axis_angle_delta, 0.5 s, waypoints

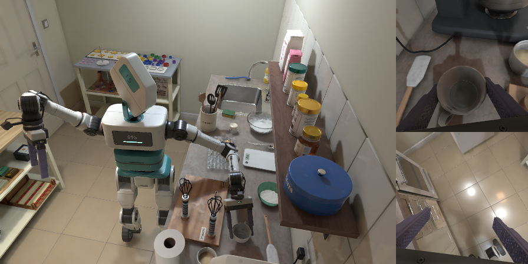R 487 -280 409, 34 0 -94, -66 -71 -25, 128. L 513 566 64, 66 15 -73, 22 -97 1, 87. Base. Camera 1213 342 1193, -79 0 -61, -3 100 4

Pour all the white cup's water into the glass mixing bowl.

right position: 0.0 0.0 0.0
left position: -6.1 2.5 9.5; rotation: -0.10 0.20 0.97 11.0; gripper: 7.4
base: 0.0 0.0 0.0
